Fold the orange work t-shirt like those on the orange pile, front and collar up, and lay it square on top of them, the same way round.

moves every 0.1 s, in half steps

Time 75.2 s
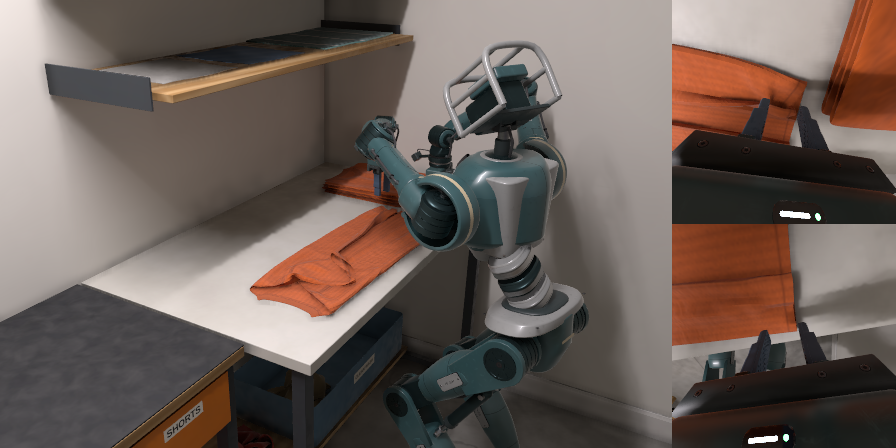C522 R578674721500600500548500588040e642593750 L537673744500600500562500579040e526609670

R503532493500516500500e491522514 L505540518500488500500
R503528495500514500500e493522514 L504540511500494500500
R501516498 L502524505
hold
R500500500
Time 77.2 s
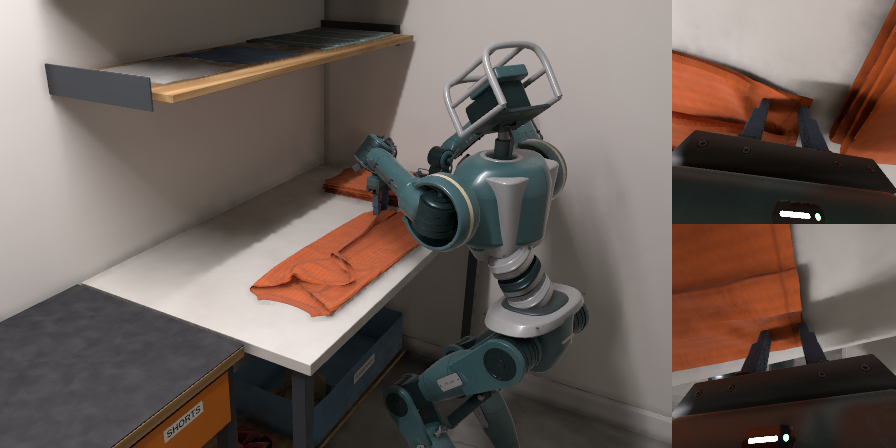C522 R578689718500600500556500583040e635603755 L537690745500600500556500583040e525618673

L500504500
hold
hold
hold
R500504500500500500490 L500504500500502500490
R500504500500500500490 L500504500500502500490
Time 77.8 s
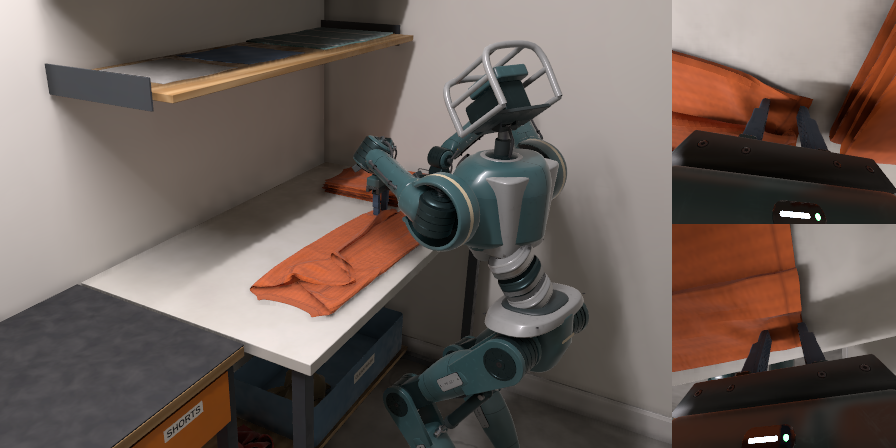C522 R578689718500600500556500583034e635603755 L537690745500600500557500582034e524618673

R500504500500500500490 L500504500500500500490
R502504501500500500490 L500504500500500500490
R502504501498500499490 L500504500500500500490
R500504500498502499490 L500504500498500499490
R500504500500502500491
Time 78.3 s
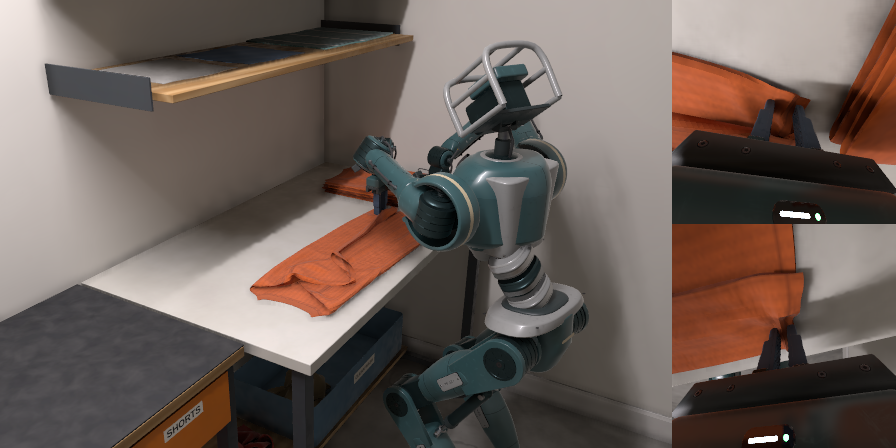C522 R577689718500600500557500582010e635603755 L537690745500600500556500583023e524619672

R502504501500500500494 L503504499500500500490
R502504501500500500495 L503504499500500500490
L500502500500502500491
L500502500500502500494
hold
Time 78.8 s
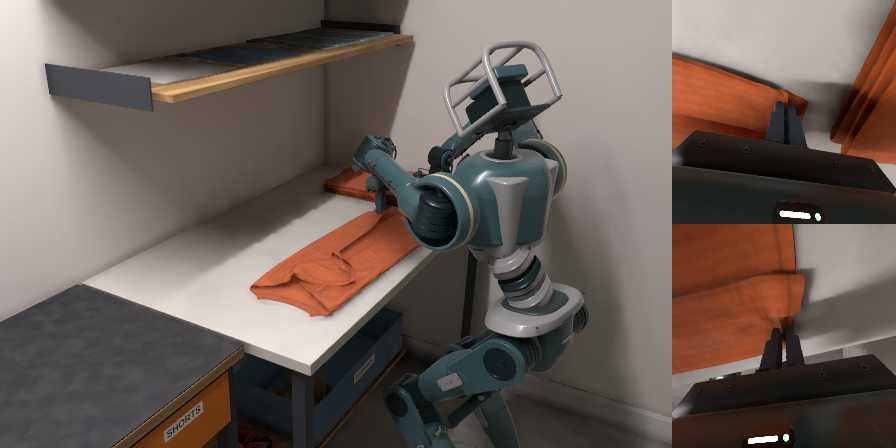C522 R577689718499600500557500582007e635603755 L537690745500600500557500582003e524618672

hold
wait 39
R496492498498498499500 L495490497499500502500
R492478494 L489478495
R487470490497498501500 L482470491499498502500
R484466486 L477466487496498503500
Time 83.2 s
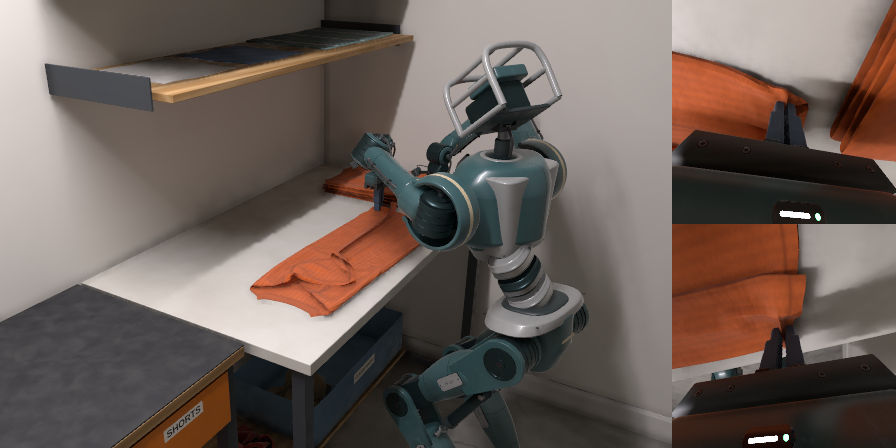C522 R576685717500600499556501583007e635601755 L534686744499600500556501583003e523616671

R480464482496500503500 L475462484496498503500
R478462476496498503500 L470460479498498504500
R475458473496498503500 L465458477498498504500
R472454471496498503500 L464456474496498505500
R471452468495498502500 L461452471496498505500
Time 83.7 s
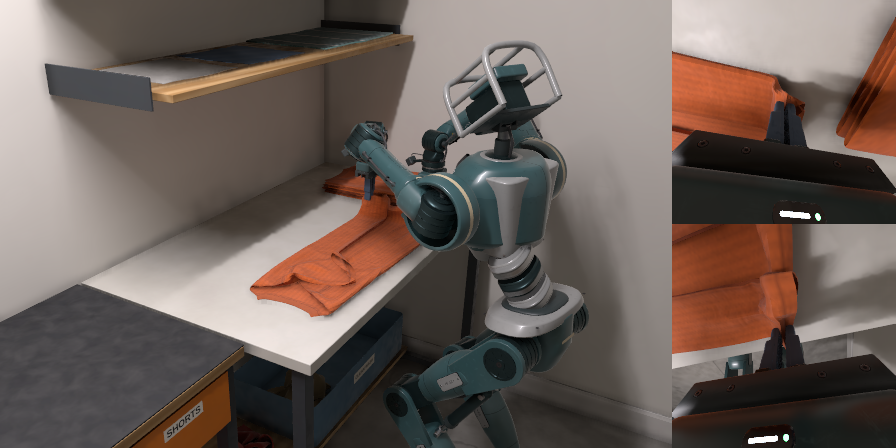C522 R570673710497600496555505584007e631596752 L526675738495600497555505584003e518608666

R470452466495498502500 L460452468497498505500
R466452464496498503500e472472480 L456452466498498504500
R465452461496498503500e471472477 L457452464496498503500
R465454461496498503500e470478479 L457452464497496505500
R469456463496498503500e472480480 L459454465497498505500
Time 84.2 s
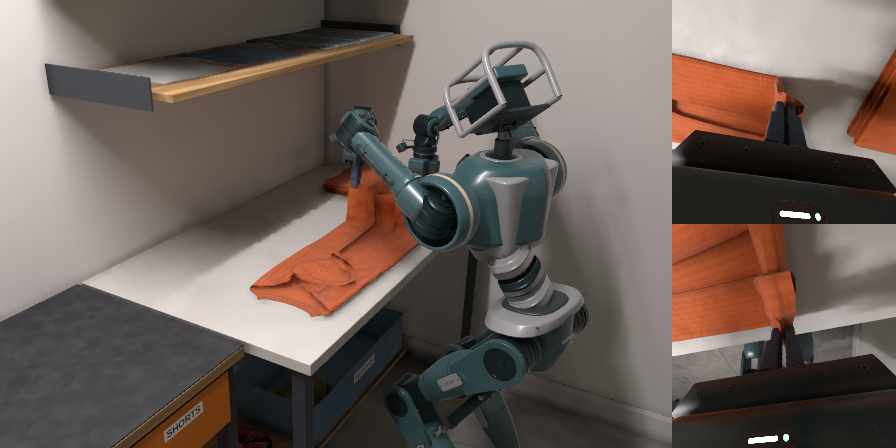C522 R561660700495600492553509584007e624590747 L514662728491599495552509585003e512599657

R471456462496498503500 L464456463497498505500
R473460463496498503500 L470460461496498503500
R477464465496498503500 L475464464496498503500
R480466468496498503500 L480466466498498504500
R482470472 L483470470498498504500
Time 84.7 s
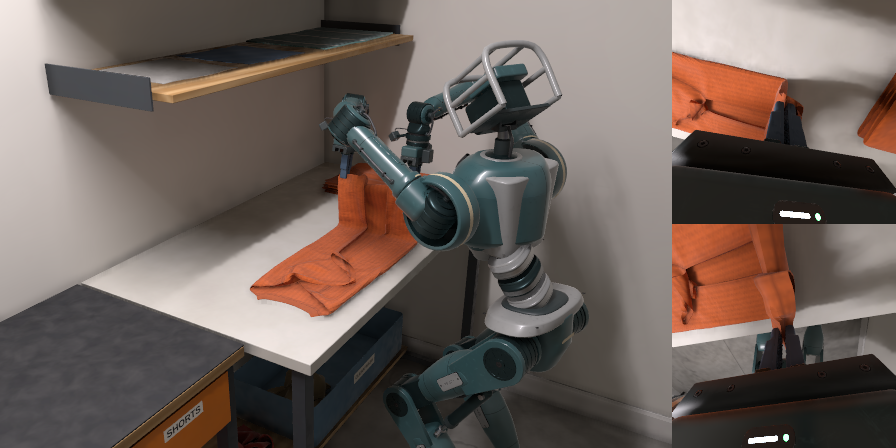C522 R554649690493599489551513585007e617585741 L506651718488599493550513585003e508592647

R485476475497498501500 L485476475
R491488487 L491488487
hold
R500500500 L500500500
hold
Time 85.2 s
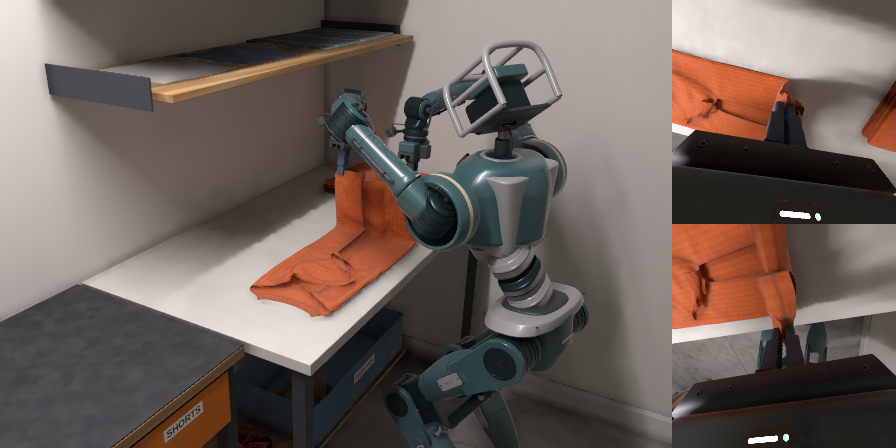C522 R552646686493599488550514585007e615584739 L504648715487599492550514585003e507590644

hold
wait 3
B500502500
B499505500
B497510500
B496516500
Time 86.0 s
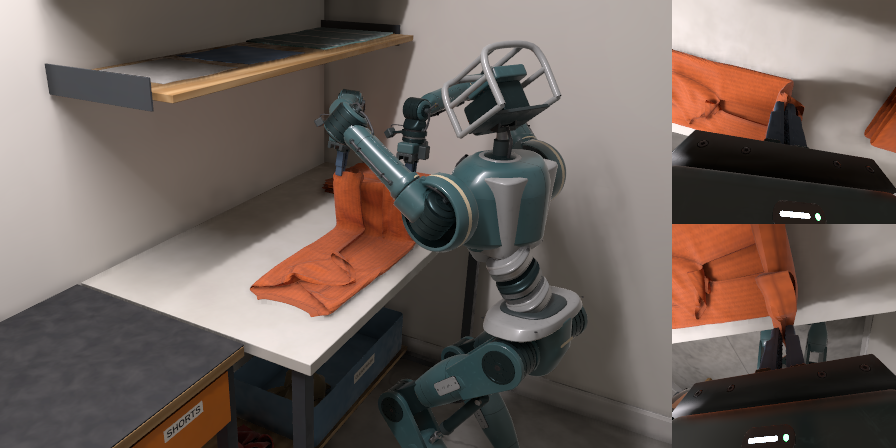C522 R551646684493599488550514585007e614584737 L503648712487599492550514585003e505590642

B495521500
B493525500
B492528500
B491531500
B491534501
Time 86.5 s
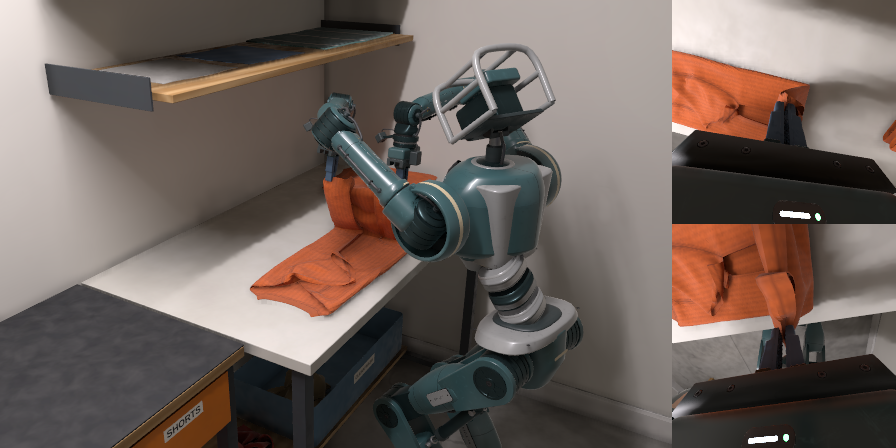C522 R543646670493599488550514585007e606584725 L495648699487599492550514586003e498590630

B491535501
B491536500
B490536500
B490535500
B491534500
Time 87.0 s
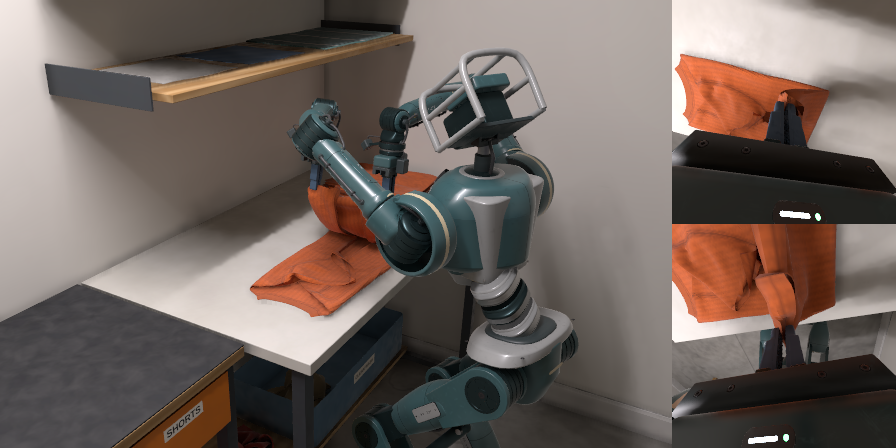C522 R532646652493599488550514585007e596584707 L484648681487599492550514586003e488590612

B492531500
B493528500
B494524500
B494521500
B495516500
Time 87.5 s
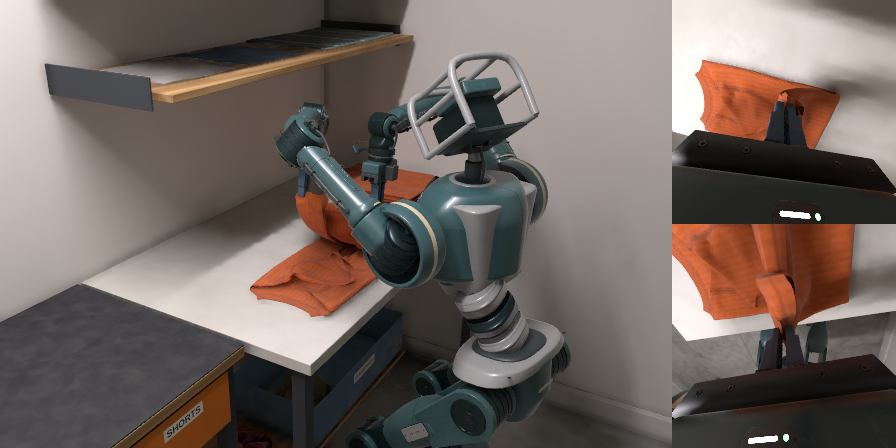C522 R525646640493599488550514585007e588584694 L477648668487599492550514586003e480590599

B497511500
L502500501499500502500 B499505500
hold
hold
hold
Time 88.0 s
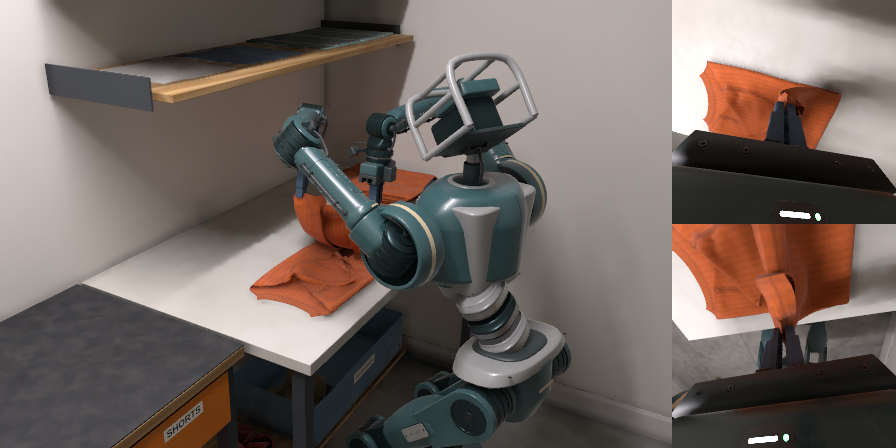C522 R524646638493599488550514585007e587584691 L476648667487599491550514586003e479590596

hold
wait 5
R494510490 L494510490
R489520481 L487520481501500498500
R484526473501500498500 L481526474
R481528469503500499500 L479528470501500498500
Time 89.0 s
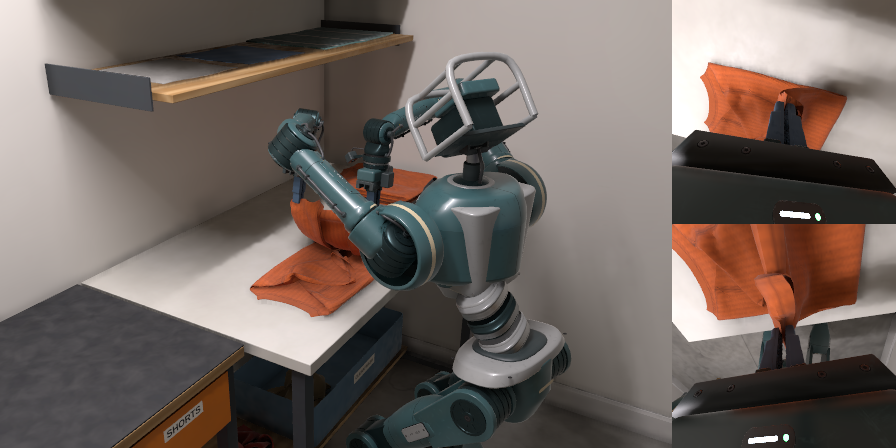C522 R522650635494599488550513585007e582584689 L474651663488599492550513586003e475591593

R479532466 L478532467501500498500
R478536463 L475536464499500497500
R475538459500500500500 L472538460500500496500
R474540457503500499500 L471540458
R473540454 L469540457502500496500
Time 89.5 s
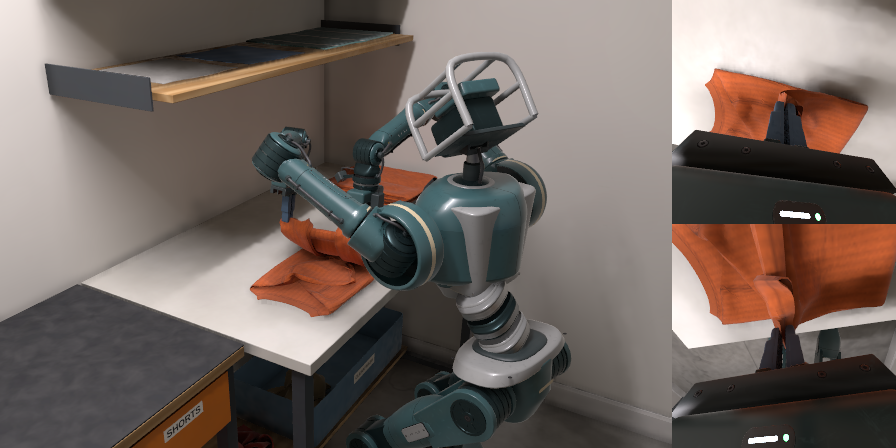C522 R515660624495599490551511586007e569585681 L467661653490599492550512586003e467594583

R473540454503500499500 L469540457502500496500
R472540456504500497500 L472540456503500495500
R473540459506500496500 L474540457505500494500
R475536459506500496500 L473538459505500494500
R477534460505500498500 L474534461504500495500e483516457
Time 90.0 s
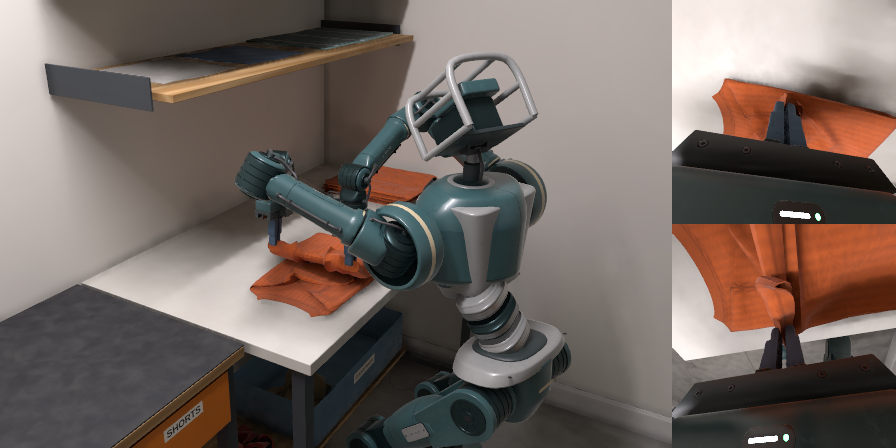C522 R508671612498600495551505586007e555589669 L459672641496600496551506586003e460600570

R479532466505500498500 L479530466504500495500e487512461
R480528468505500498500 L481528469504500495500
R482524472505498498500 L481524474504500497500
R486520478 L484520477504498497500e489522473
R493510488 L493512488e491518482
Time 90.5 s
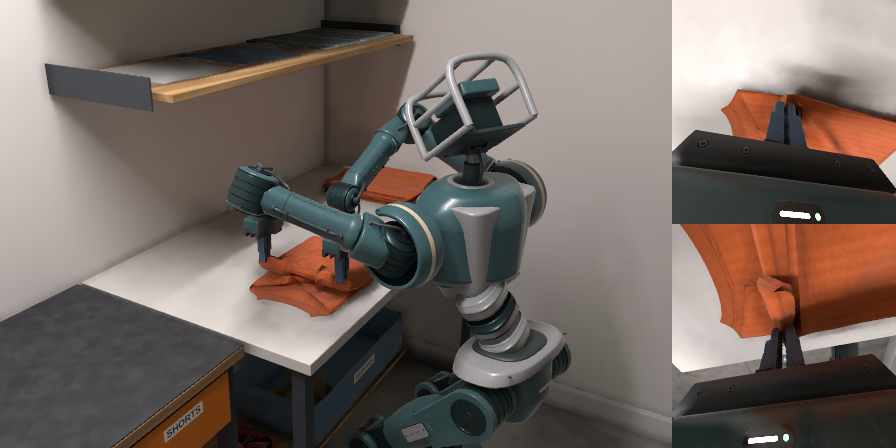C522 R503678604500600500550500586007e547594658 L454680632500600500551500586003e457604560

R497504496500500500500 L497504496
R500500500
hold
hold
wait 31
R496504494497500501500 L497504492497500501500
